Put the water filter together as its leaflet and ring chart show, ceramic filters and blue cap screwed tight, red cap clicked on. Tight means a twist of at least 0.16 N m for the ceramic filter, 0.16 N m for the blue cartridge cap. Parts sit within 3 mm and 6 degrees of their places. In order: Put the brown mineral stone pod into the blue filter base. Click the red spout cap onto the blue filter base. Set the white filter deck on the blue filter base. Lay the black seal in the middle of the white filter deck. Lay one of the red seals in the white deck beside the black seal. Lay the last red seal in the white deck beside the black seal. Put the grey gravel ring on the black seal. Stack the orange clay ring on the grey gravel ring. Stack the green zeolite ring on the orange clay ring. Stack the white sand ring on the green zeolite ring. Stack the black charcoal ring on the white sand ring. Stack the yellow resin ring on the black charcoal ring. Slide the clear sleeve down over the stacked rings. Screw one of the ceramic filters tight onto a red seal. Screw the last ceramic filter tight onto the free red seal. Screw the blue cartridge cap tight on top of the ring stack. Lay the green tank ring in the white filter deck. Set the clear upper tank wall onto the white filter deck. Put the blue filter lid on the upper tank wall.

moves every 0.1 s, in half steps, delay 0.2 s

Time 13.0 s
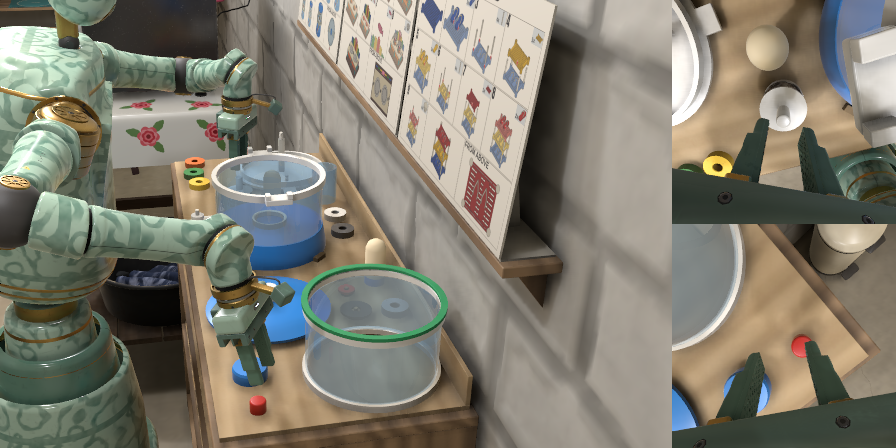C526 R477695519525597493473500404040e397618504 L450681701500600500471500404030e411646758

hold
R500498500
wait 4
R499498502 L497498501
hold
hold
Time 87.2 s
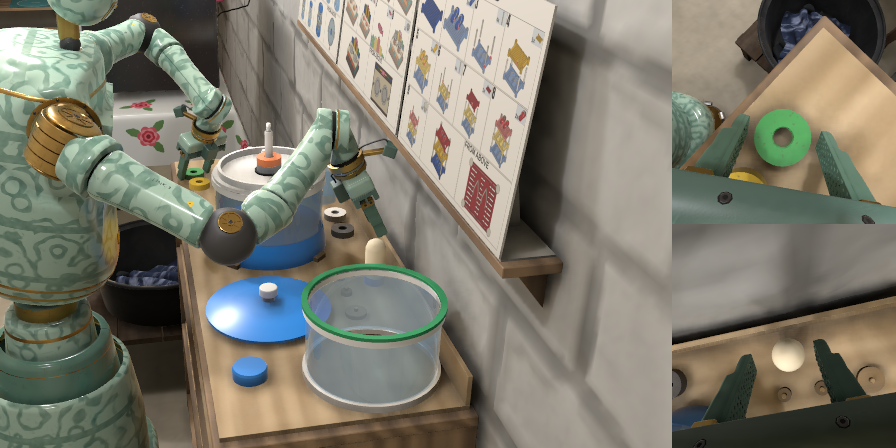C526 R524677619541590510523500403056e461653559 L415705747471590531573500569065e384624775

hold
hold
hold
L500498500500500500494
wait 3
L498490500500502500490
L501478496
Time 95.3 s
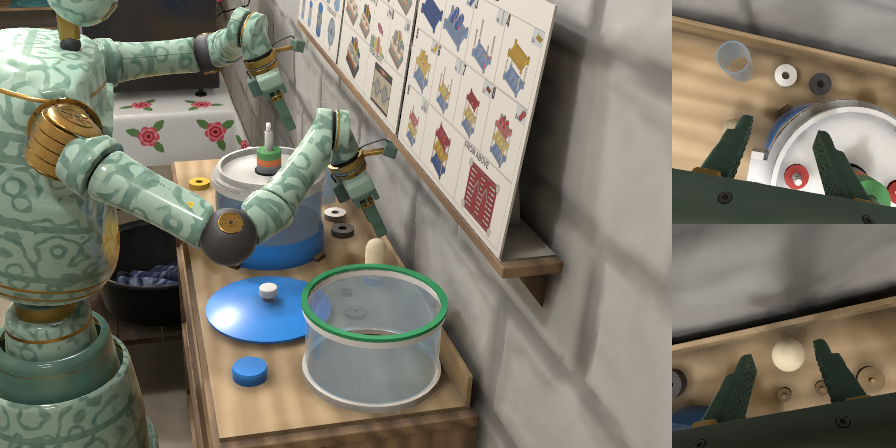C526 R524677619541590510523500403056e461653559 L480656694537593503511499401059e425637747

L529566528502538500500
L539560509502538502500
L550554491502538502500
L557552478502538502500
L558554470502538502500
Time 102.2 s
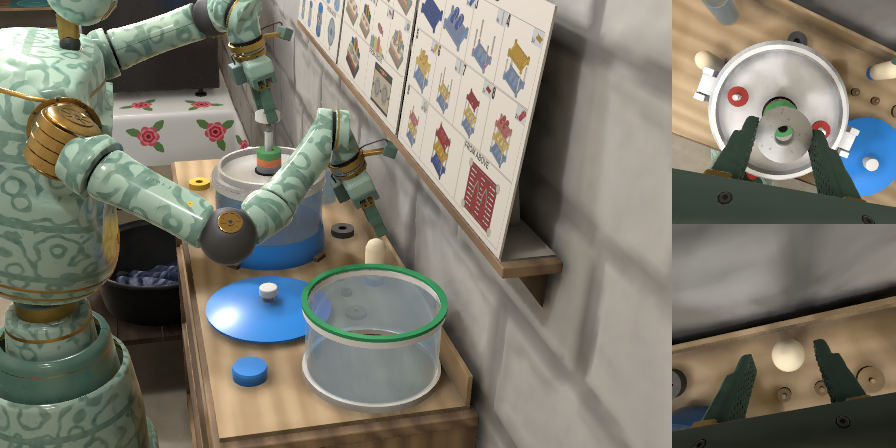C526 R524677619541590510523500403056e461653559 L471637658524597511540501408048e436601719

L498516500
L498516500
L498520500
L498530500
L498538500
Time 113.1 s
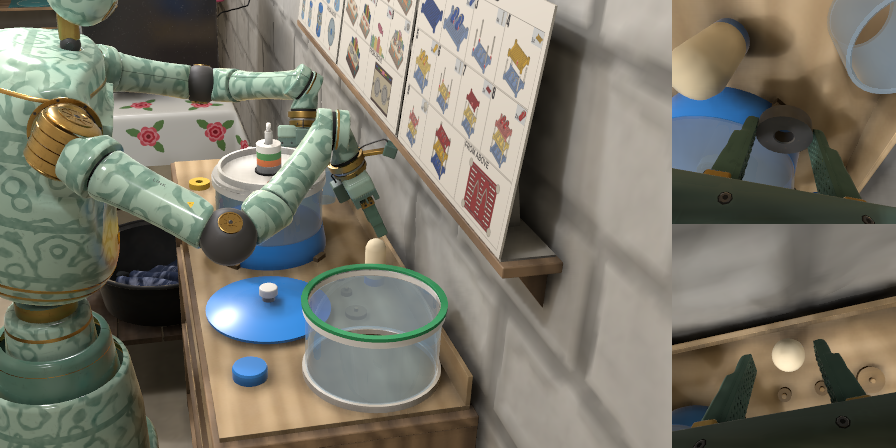C526 R524677619541590510523500403056e461653559 L482682696503595469600499508049e420643751

L473402513506504501500
L484404489504506503500
L492406464500506502500
L497412440496506501500
L494416424494506501500
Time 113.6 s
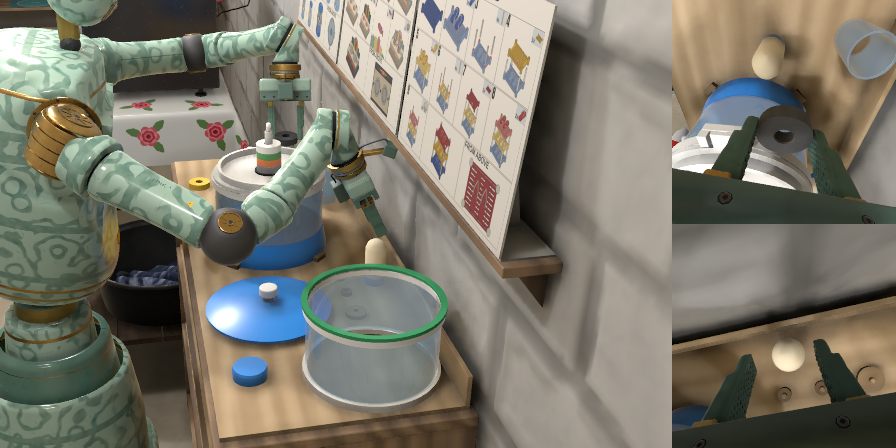C526 R524677619541590510523500403056e461653559 L476659697502596473600500507049e421626753

L490424413
L486434408494500499500
L485448402
L484458397494498499500
L486474400
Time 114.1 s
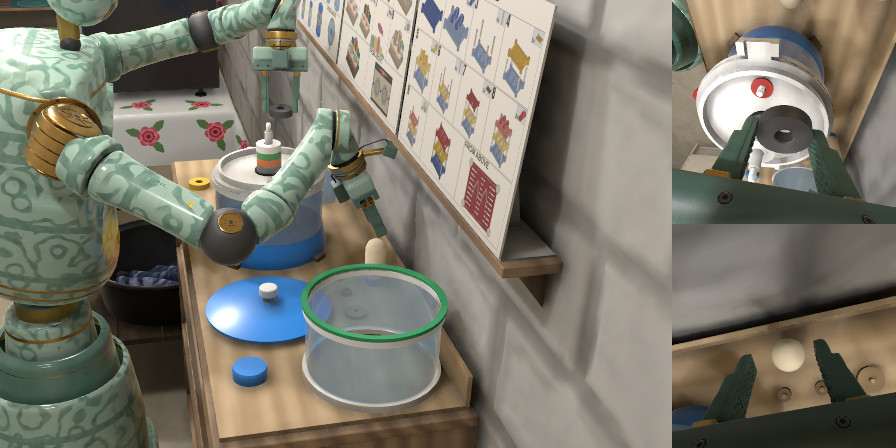C526 R524677619541590510523500403056e461653559 L474639675501595468600500504049e430612741

L486488408498498500500
L490498431
L493502458
L495502481
hold
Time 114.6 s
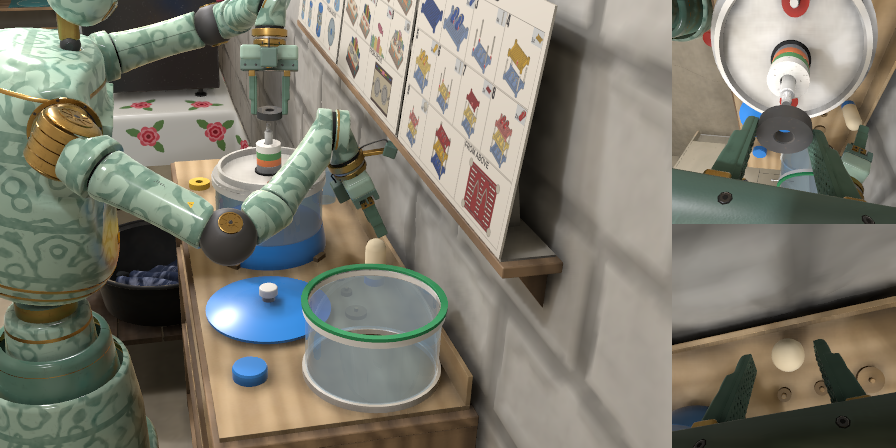C526 R524677618541590510523500403056e461653559 L471634652502594467600500506049e435608728

hold
hold
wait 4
L498500512
L498502524
L497506530
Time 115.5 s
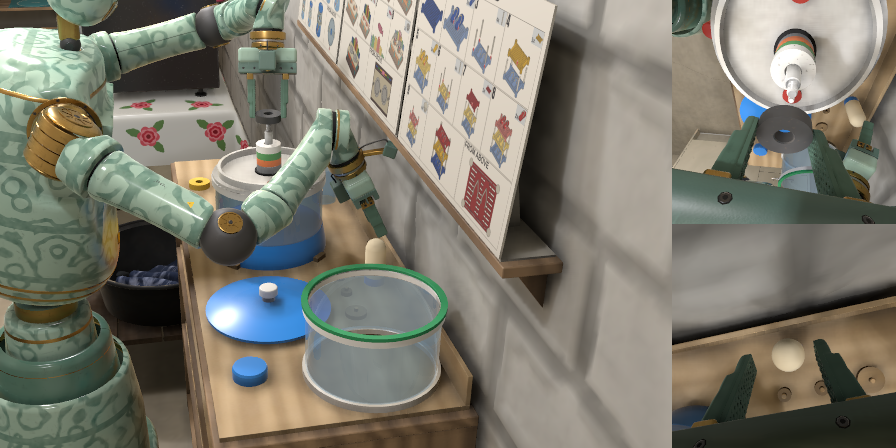C526 R524677618541590510523500403056e461653559 L471635652502594467600500506049e435608728

L497508528
L497512518
L497516508
L498518502
L500518500
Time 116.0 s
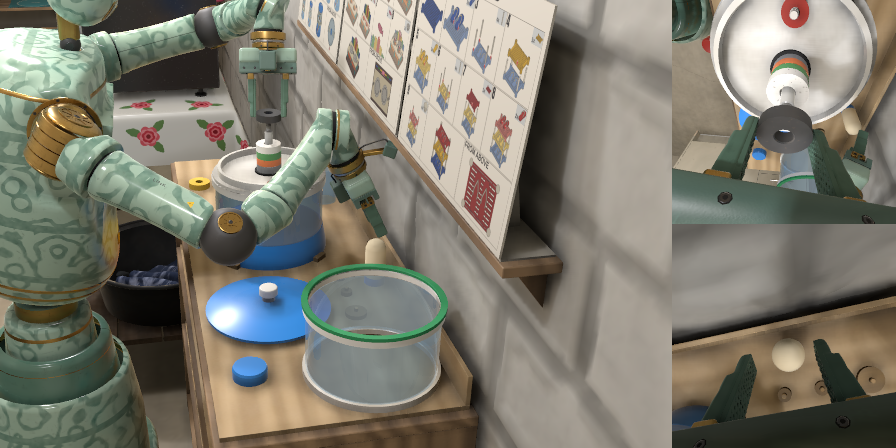C526 R524677619541590510523500403056e461653559 L471637657502594466600500506049e434611733

L500518500
L498516500
L498520500
L498524500
L498526500
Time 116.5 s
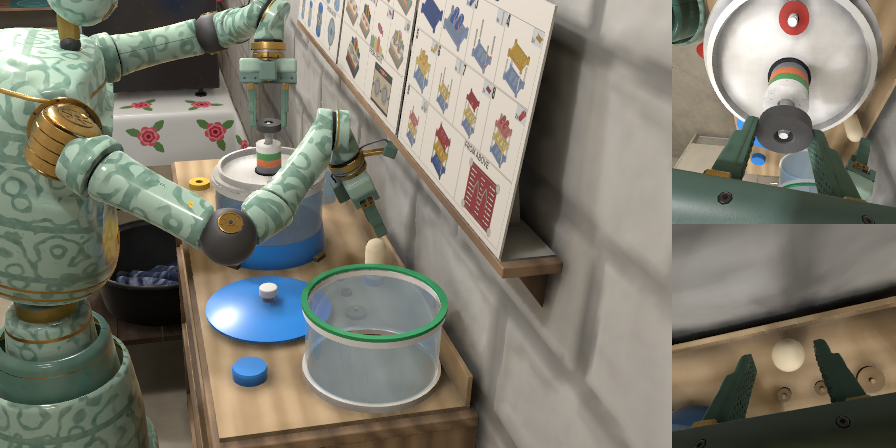C526 R524677619541590510523500403056e461653559 L471643657502594467600500506049e434615734

L498522500
L500516500
L498510500500500500514
L498504500500500500510
hold
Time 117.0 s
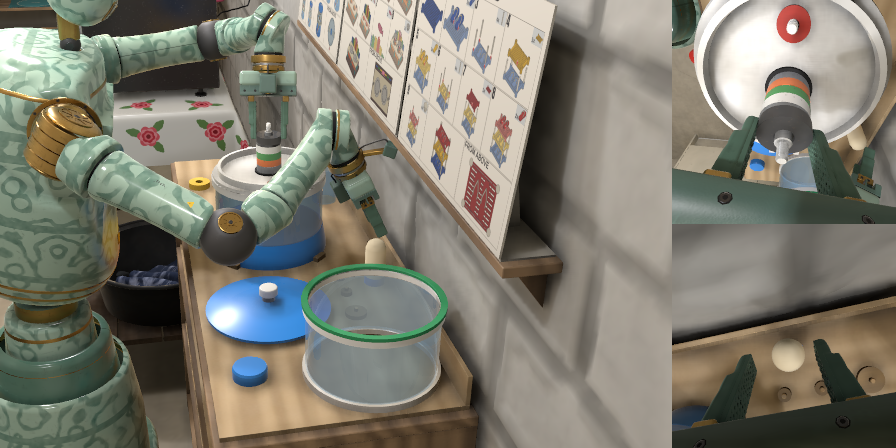C526 R524677619541590510523500403056e461653559 L471649657502594467600500506049e434618735

hold
hold
hold
hold
hold
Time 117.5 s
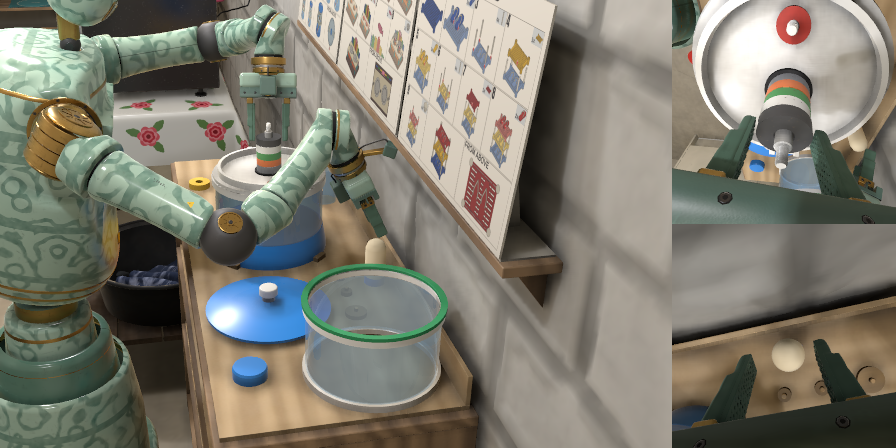C526 R524677619541590510523500403056e461653559 L471649657502594467600500506059e434618735

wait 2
L498486500
L498470500e501486496
L498454500e501478492
L497450504502498500500e496466497
L489470516506494501500
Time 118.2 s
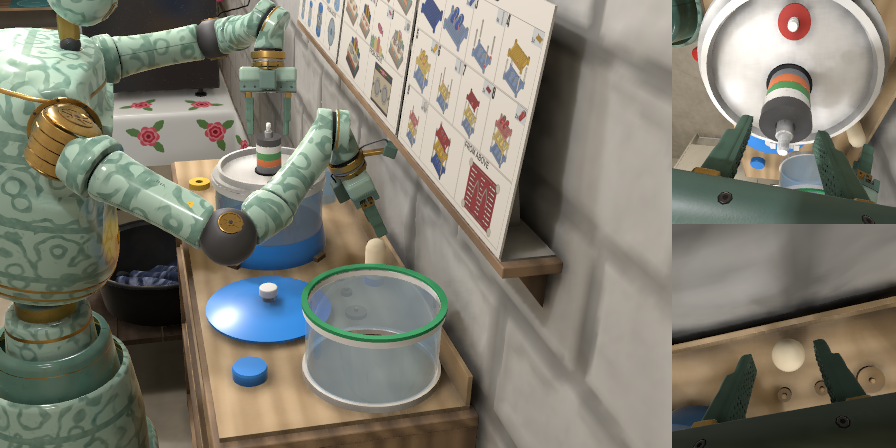C526 R524677619541590510523500403056e461653559 L471643657502594466600500506059e434616734

L479496535510488500500
L467522559516480501500
L456542575522474504500
L450554584523474506500
L447560588525474509503
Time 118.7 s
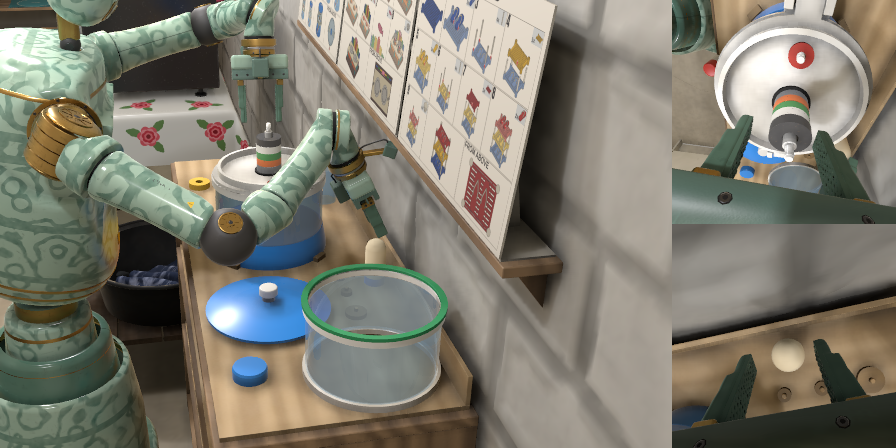C526 R524677619541590510523500403056e461653559 L464644669505597478598499520059e428610742

L448562586525474509500
L446562586523474508500
L444564583523474510500
L446566582522474512500e462522540
L446566582520474512500e461526538
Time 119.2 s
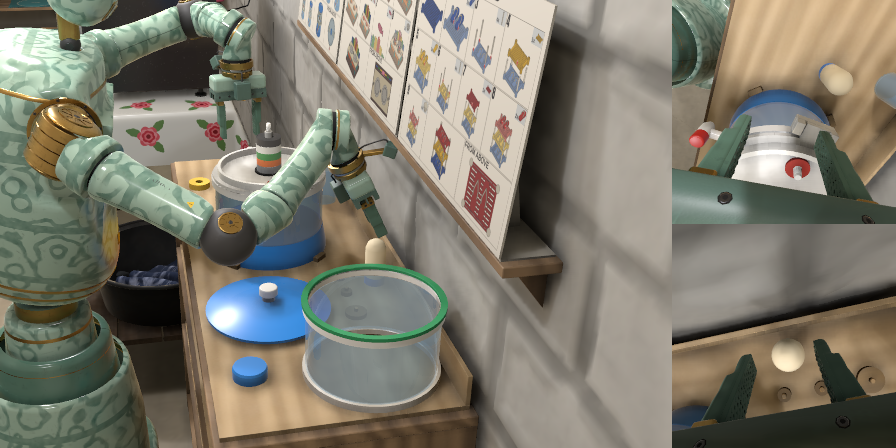C526 R524677619541590510523500403056e461653559 L448663694500600502589499546062e416611756

L445568579520474512503
L443568579520474514500
L443568577519474516500
L442568575519474516500
L442568575519474518500
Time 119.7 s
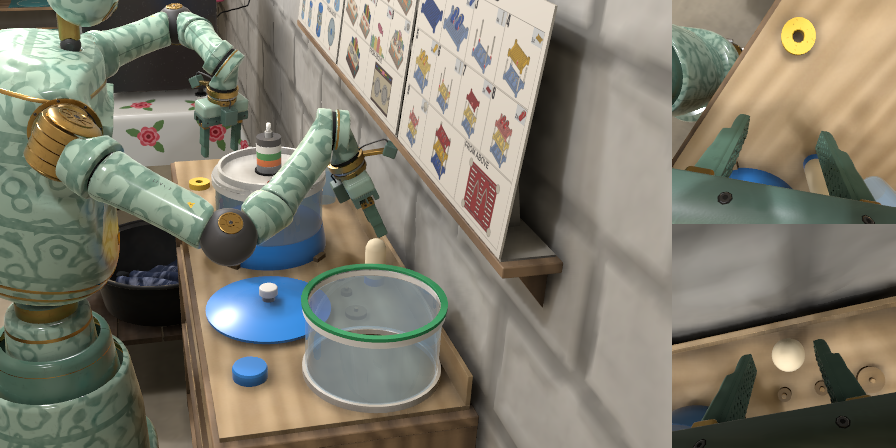C526 R524677619541590510523500403056e461653559 L435679713487598516577500564065e405618766

L445562569517474517500
L450554562515476517500
L463538546512482512500
L477524528509490508500
L490510512503496505500
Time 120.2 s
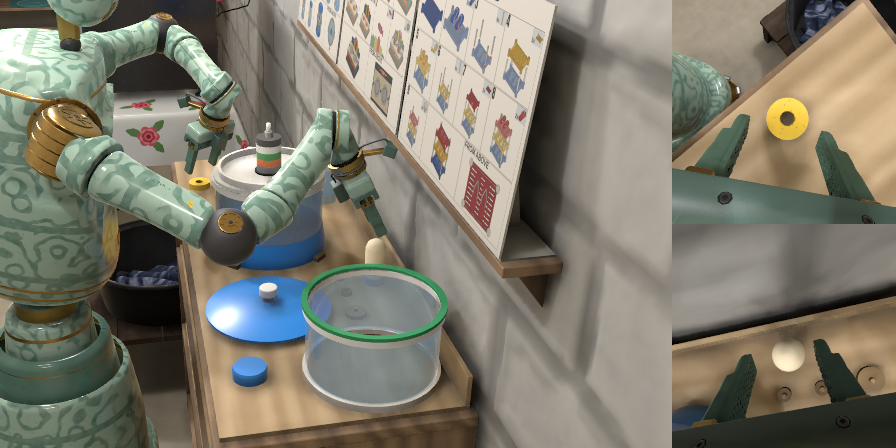C526 R524677619541590510523500403056e461653559 L421695731468592524561500579065e395624771

hold
hold
L500500500
L500502500
L502512498
L503522496
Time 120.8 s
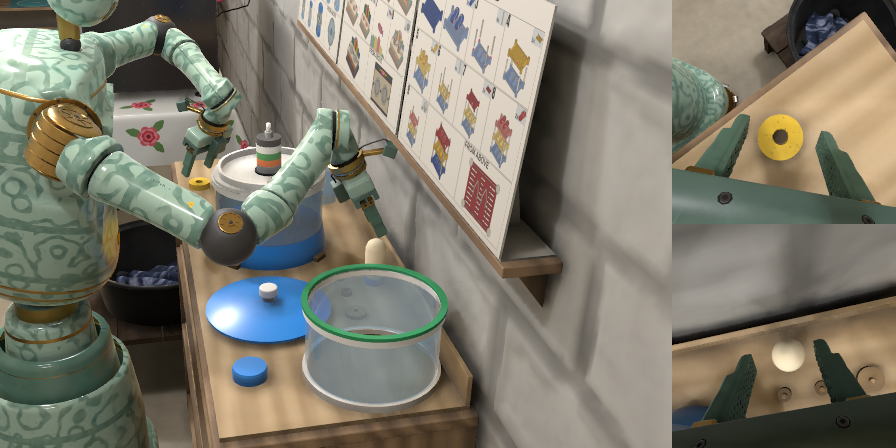C526 R524677619541590510523500403056e461653559 L420697732466591525559500580065e395625772

L503530496
L502534498
L502526500
L500516500
hold
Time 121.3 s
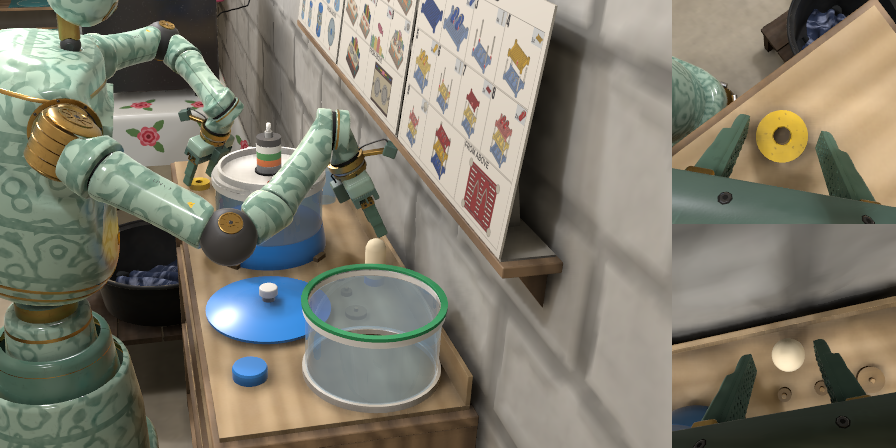C526 R524677619541590510523500403056e461653559 L421704732466591525559500580065e397629770

L498502500
hold
L498498500500500498478
L500498500
L500500500500500500500
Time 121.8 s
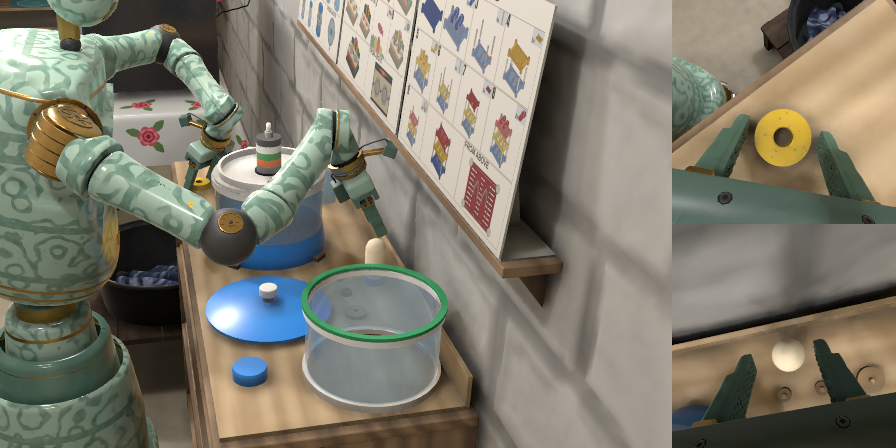C526 R524677619541590510523500403056e461653559 L421706732466591525560500580065e397630771

hold
hold
hold
L498488500500500500490
L500476498500502500500
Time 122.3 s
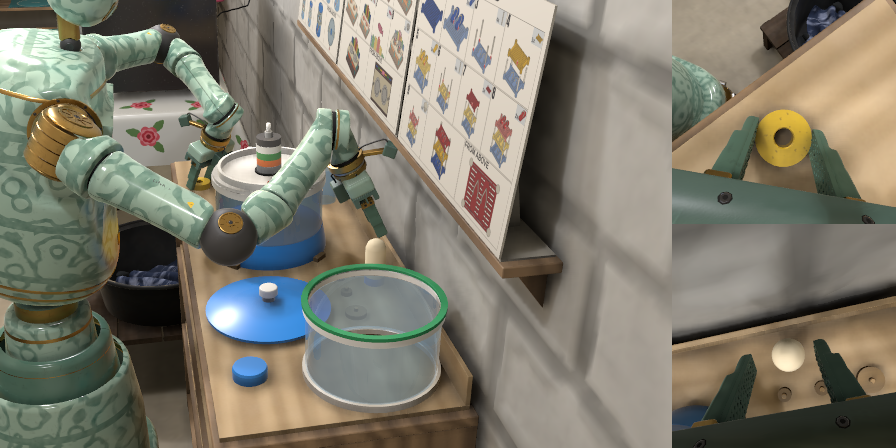C526 R524677619541590510523500403056e461653559 L421705732466591525560500580048e397630771

L508458489502510500500
L514446478502520502500
L522444469504528503500
L527448464504534503500
L530452459502536502500
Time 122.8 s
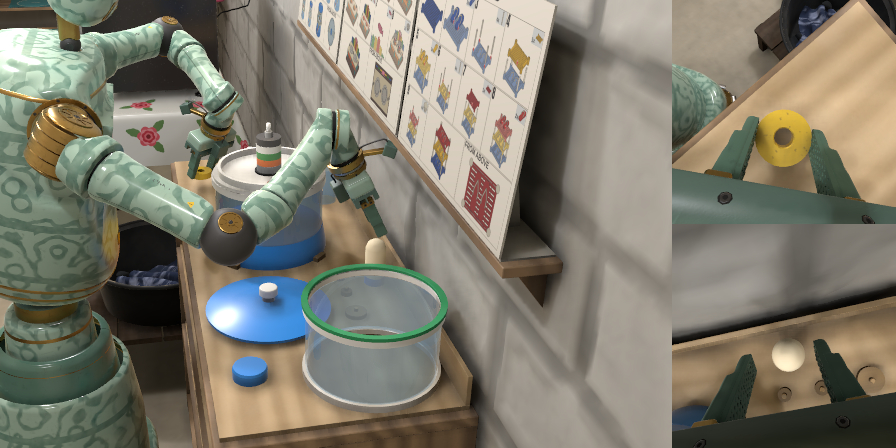C526 R524677619541590510523500403056e461653559 L424694728470590530570499572048e402623768

L528456456502536502500
L528456456502536500500e545476464
L527456454500538500500
L525458452498536500500
L523458451498536500500
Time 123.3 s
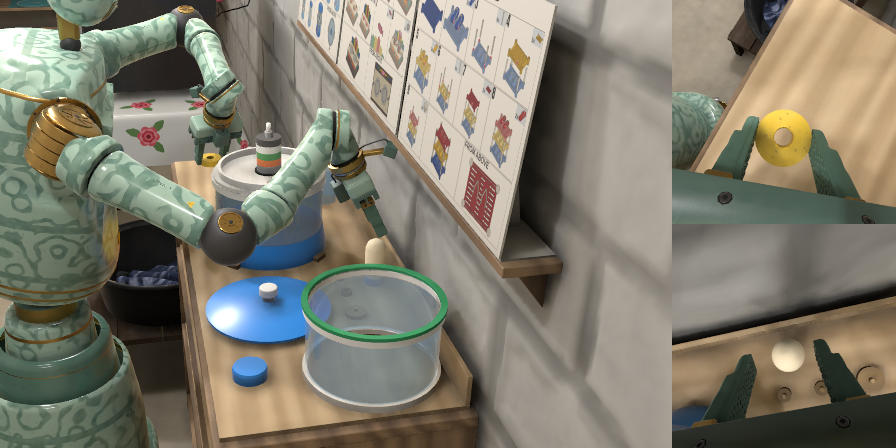C526 R524677619542590510523500403056e461653559 L432682716481589541590499544048e415615758

L523458451498538500500
L521460451498538500500
L520460449498536500500
L518460448498536500500
L518458448498536500500e523484464
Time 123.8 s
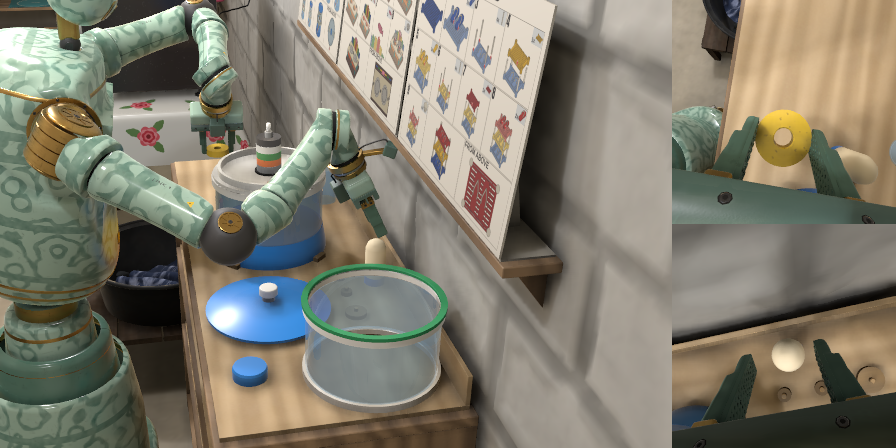C526 R524677619541590510523500403056e461653559 L439671703496590543599500510048e424607747

L516458448496536499500e519484465
L518460446498536500500e517472460
L518460444498538500500e516470458
L518460444498538502500
L520458445498536502500
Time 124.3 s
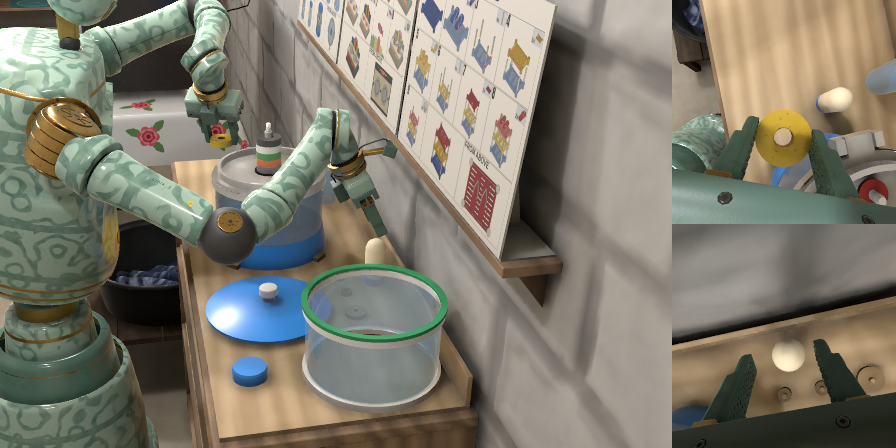C526 R524677619541590510523500403056e461653559 L444660688511591541597500475048e429601737

L521458441498536500500e510474457
L525458440498536498500e508472455
L527456440500536498500e512486457
L529456440500538500500e509486461
L532456437500538500500e508484459
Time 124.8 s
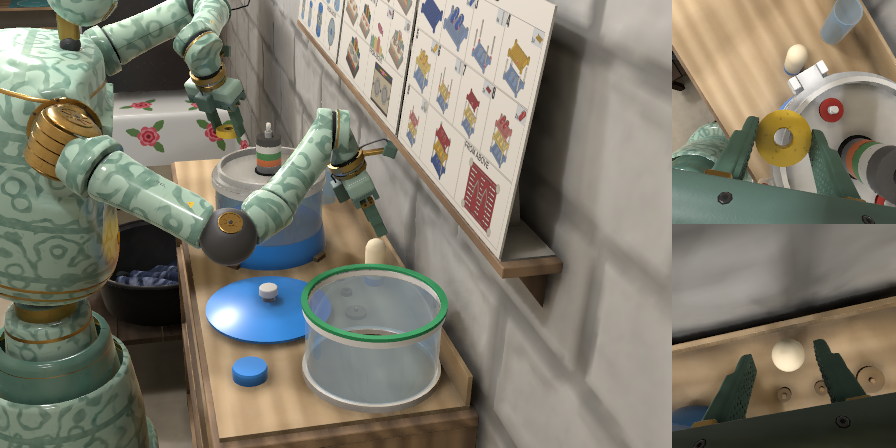C526 R524677618541590510523500403056e461653559 L451648672523591534583500444048e432595725

L534456437500536498500
L537458440498534498500
L538464448498532498500e507498463
L529474463500524498500e502494476
L518482477500514498500
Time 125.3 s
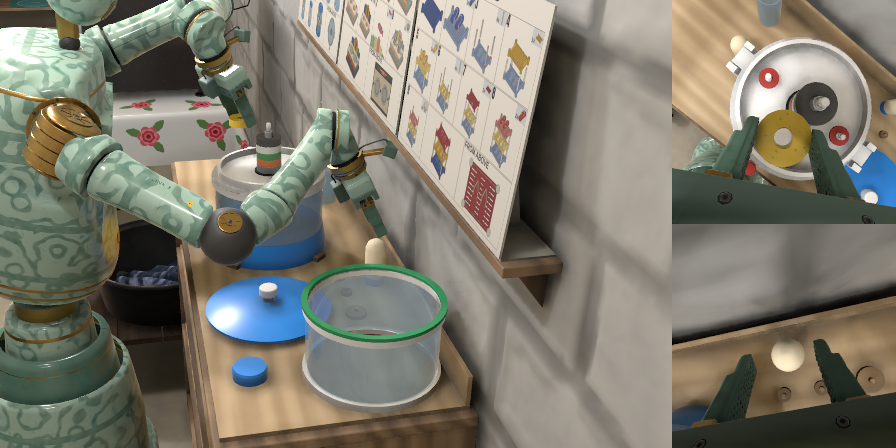C526 R524677619541590510523500403056e461653559 L460637656533591525560500420048e434592714

L508490489498506498500
hold
hold
hold
L509498508
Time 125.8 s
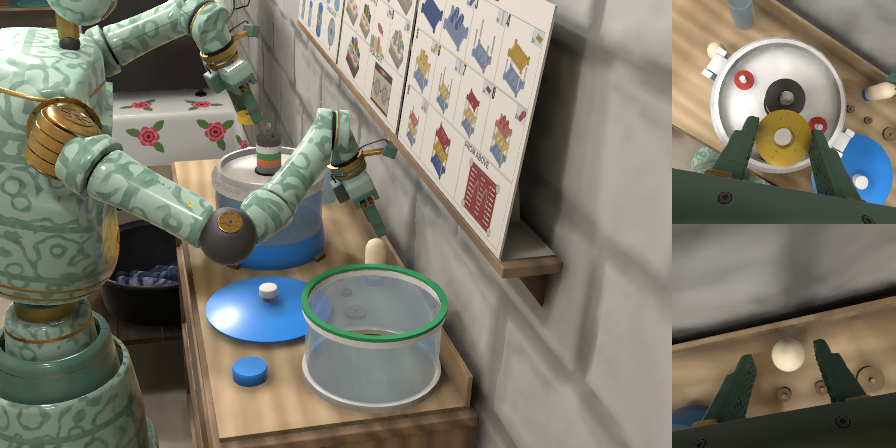C526 R524677619541590510523500403056e461653559 L463635653535591523555499416048e435593712

L521500516
L533502522
L538502525
L527508519
L514514511
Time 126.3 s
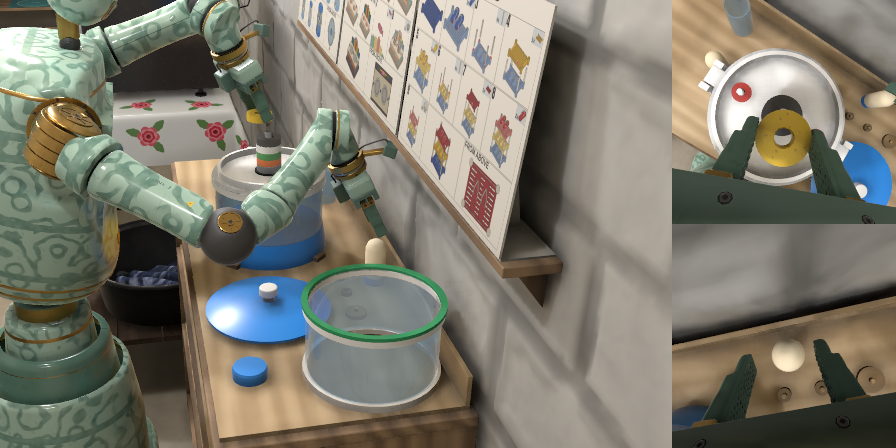C526 R524677619541590510523500403056e461653559 L469635657535591523555500417048e436596715

L503518505
L500520500
L498518500
L498518500
L498516500e506520501
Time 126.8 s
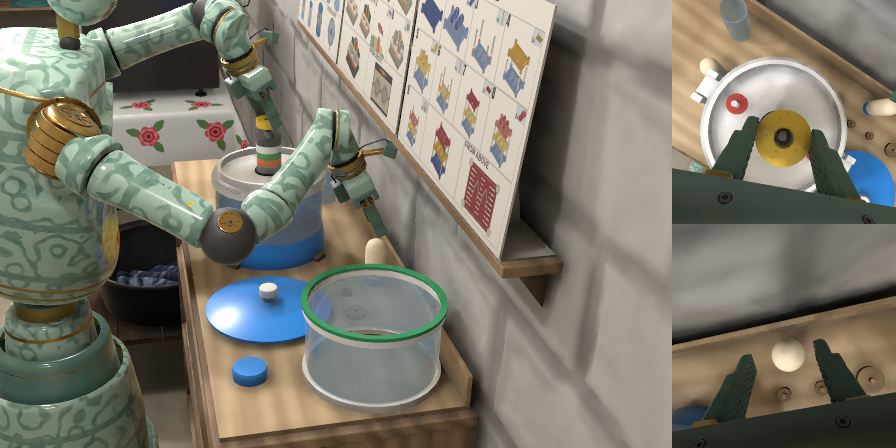C526 R524677619541590510523500403056e461653559 L471640659535591523555500417048e437600716

L498512500
L500510500
L498508500
L498506500
L500506500500500500515
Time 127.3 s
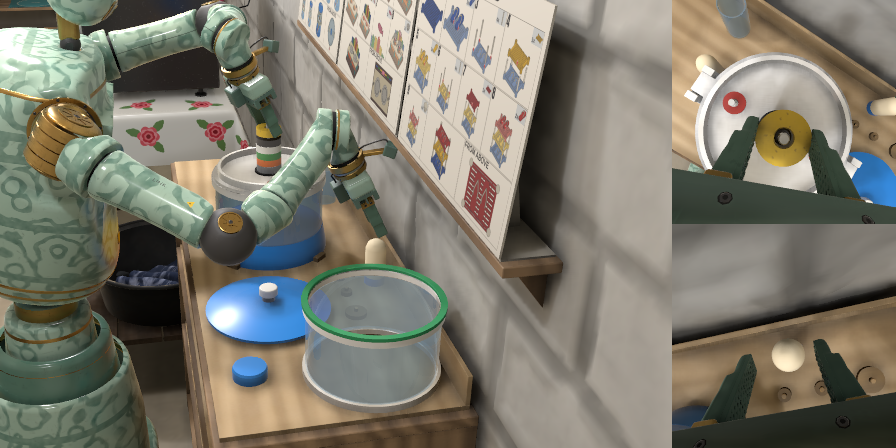C526 R524677619541590510523500403056e461653559 L471644659535591523555500417048e438604716

L500504500500500500511
L498500500
hold
hold
hold
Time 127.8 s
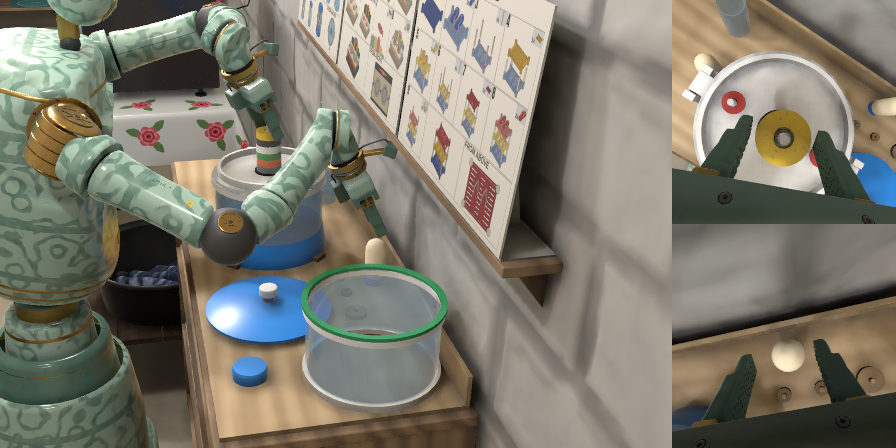C526 R524677619541590510523500403056e461653559 L471645658535591523555500417059e438604716

L498486500
L498474502
L501464504
L504464509
L514478523
L525498543500500498503
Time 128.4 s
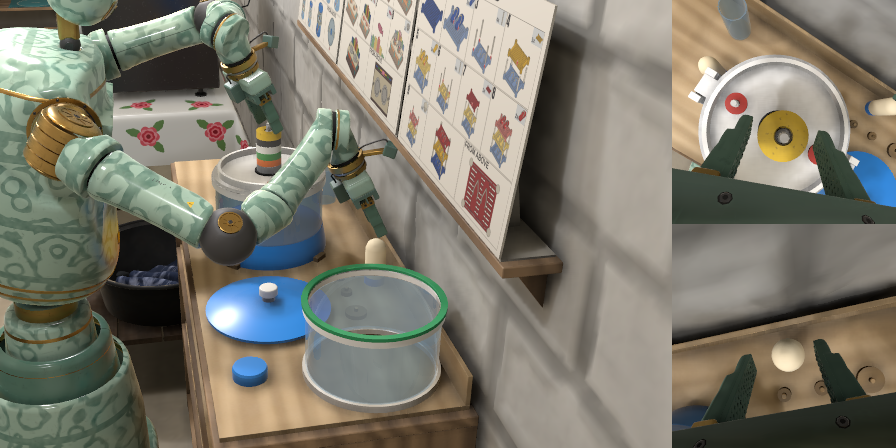C526 R524677619541590510523500403056e461653559 L472639659535591523555500417059e437600716

L533522563
L537540578500500498503e497562558
L532552583e492576564
L528560582502500500503e487580559
L524564580
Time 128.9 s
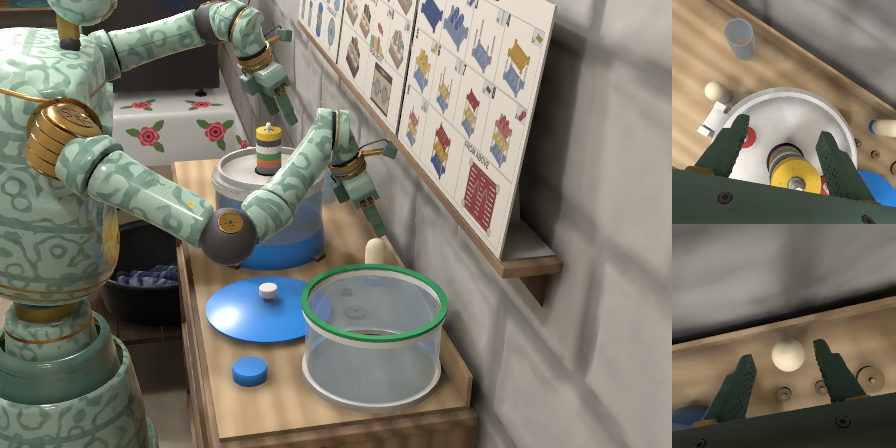C526 R524677619541590510523500403056e461653559 L479644674536590523555499417065e435612730

L522570577500498500504
L523572573500498498500
L526572572
L531568573
L537562574
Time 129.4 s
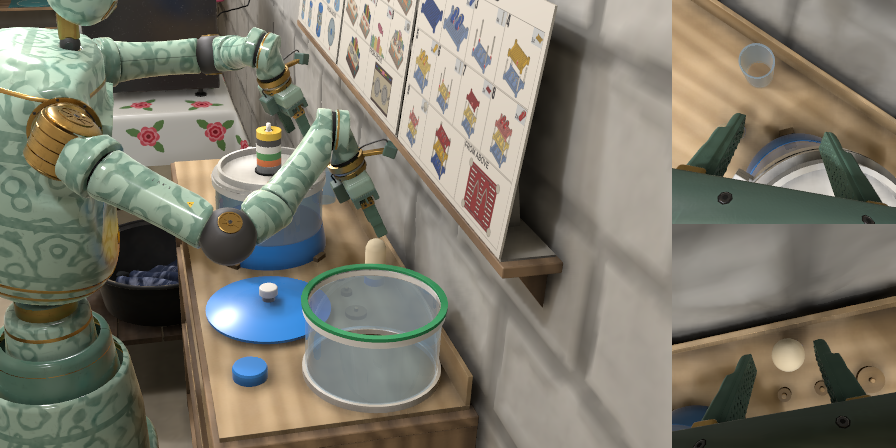C526 R524677619541590510523500403056e461653559 L486663696535590524556500417072e429634742

L542554571
L541544562500502500500
L533528545
L519514528
L510504512
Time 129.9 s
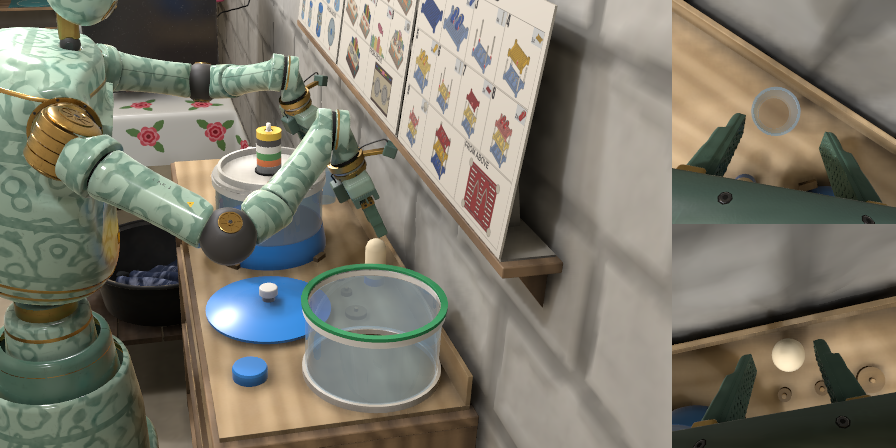C526 R524677619541590510523500403056e461653559 L496678714534591524555501417072e423647745

hold
hold
hold
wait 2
L498498498
hold
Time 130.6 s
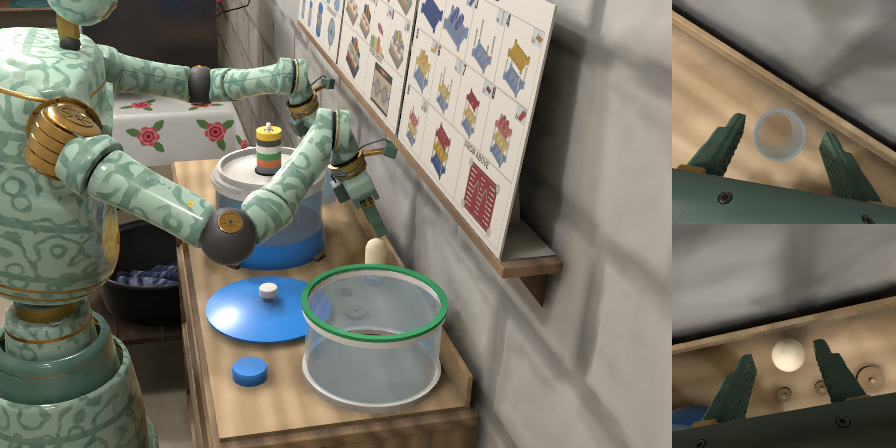C526 R524677619541590510523500403056e461653559 L498679717535590524555500417072e423648745

hold
L500498500
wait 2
L498508500e496514497
L498520502498500500500
L498534502
L498542502
L498540500
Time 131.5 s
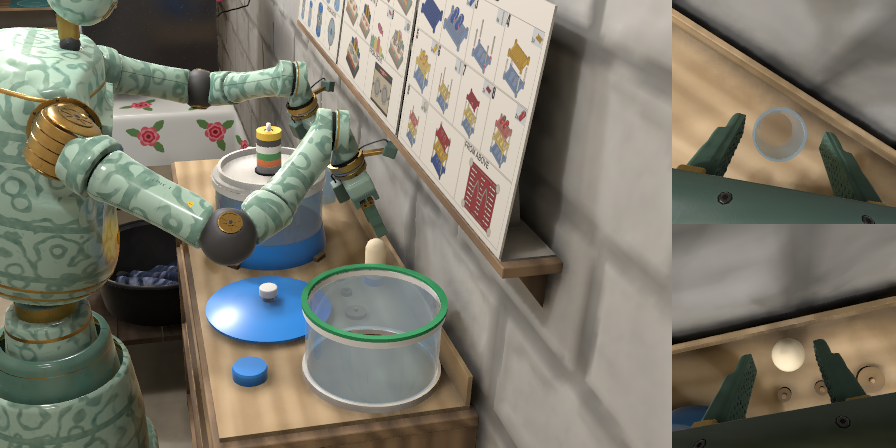C526 R524677619541590510523500403056e461653559 L498682717535591523555500417072e422651745

L498532500
L498520500
L498512500
L500506500
hold
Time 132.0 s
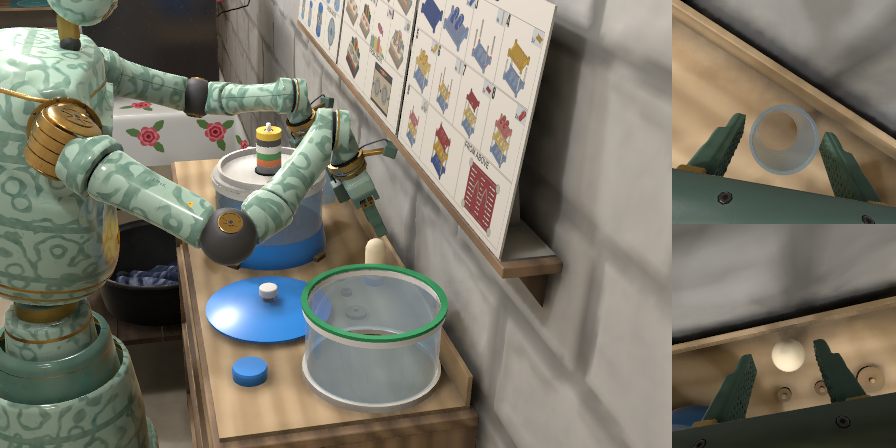C526 R524677619541590510523500403056e461653559 L498691717535591523555500416072e420655744

hold
L498498500500500500479
hold
hold
hold
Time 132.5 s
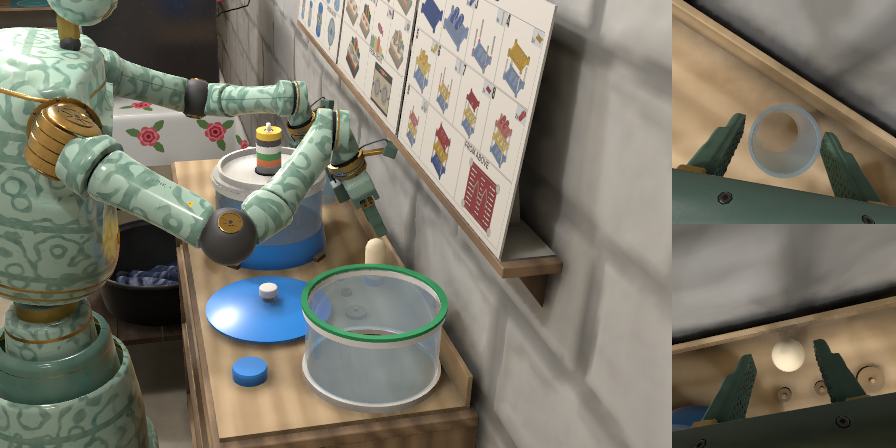C526 R524677619541590510523500403056e461653559 L498692717535591523555500416057e420655744

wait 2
L500488500500500500490
L498474498
L489456492500502498500
L477440484501502496500
L465426471503506496500
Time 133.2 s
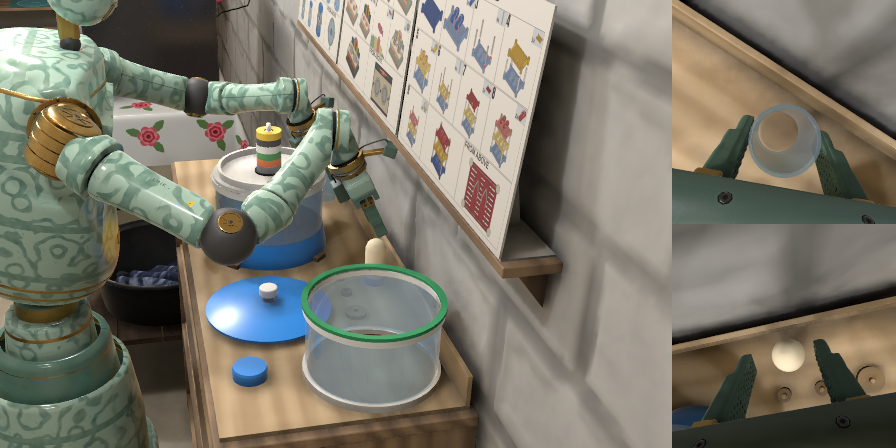C526 R524677619541590510523500403056e461653559 L498688716535591523555500416057e421653745

L457420460503508496500
L457416456502510498500
L462416454502510500500
L466412451502510502500
L469410450500510502500
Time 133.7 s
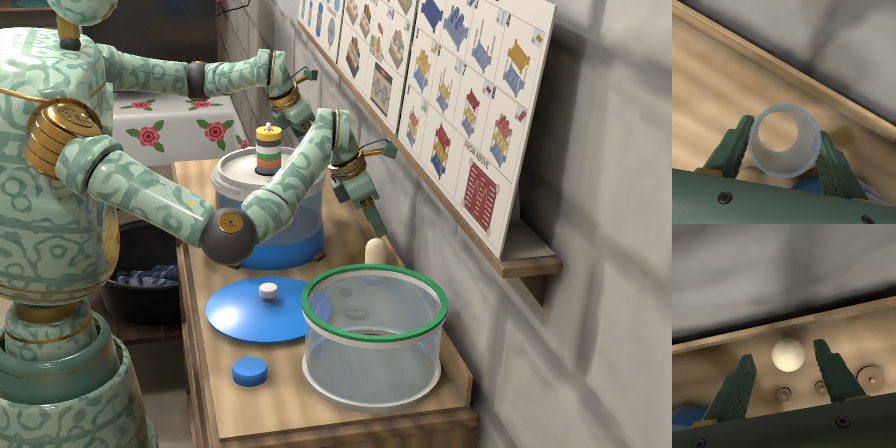C526 R524677619541590510523500403056e461653559 L489668707541589522549499413057e423640748

L473410448499512504500
L477412445499512504500
L480414441499510504500e520422467
L479414437500510502500
L479418435498512502500
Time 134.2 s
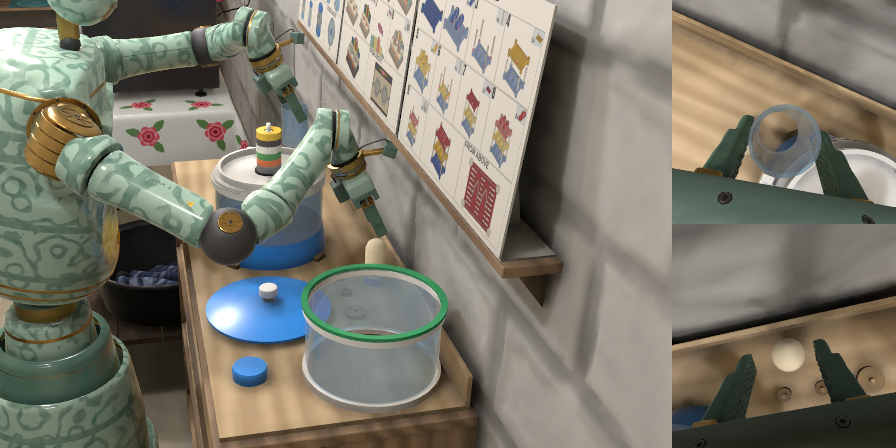C526 R524677619541590510523500403056e461653559 L482644693541589518540500408057e429618743

L478424429498512502500e506414454
L478434423500512502500
L477444416500512500500
L475462416500510500500
L476478422498510502500
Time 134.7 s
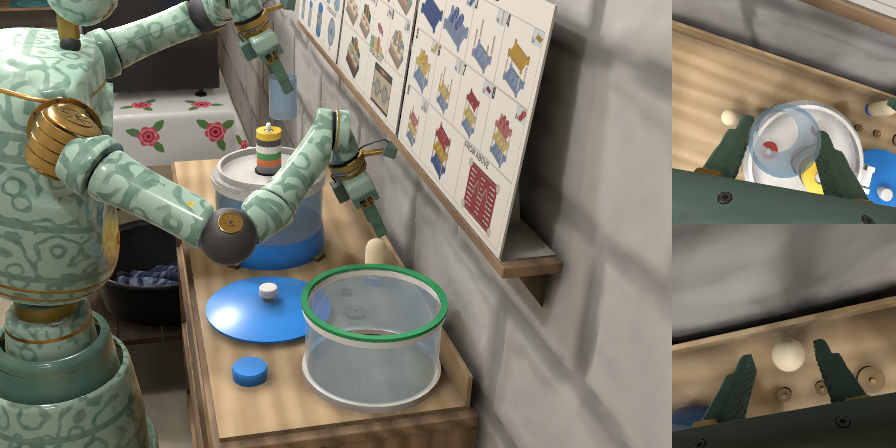C526 R524677619541590510523500403056e461653559 L476624674541590513530500405057e431597729

L482492444498508502500
L488500465
L495502485
L497500495
L498500500500502500500
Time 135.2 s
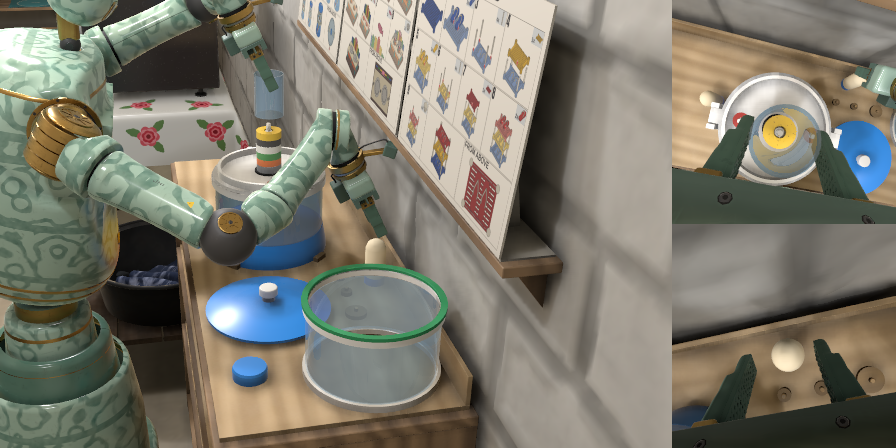C526 R524677619541590510523500403056e461653559 L472621658541591510524500403057e433593720

hold
hold
L500504500
L500512500
L500518500
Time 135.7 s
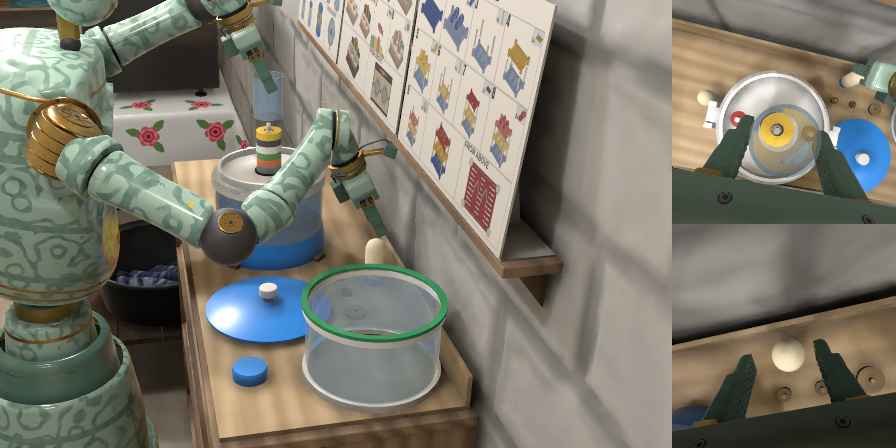C526 R524677619541590510523500403056e461653559 L472621658541591509523500403057e433593720

L498522502
L498520502
L498518500
L498520500
R498500500 L498526500e508524503
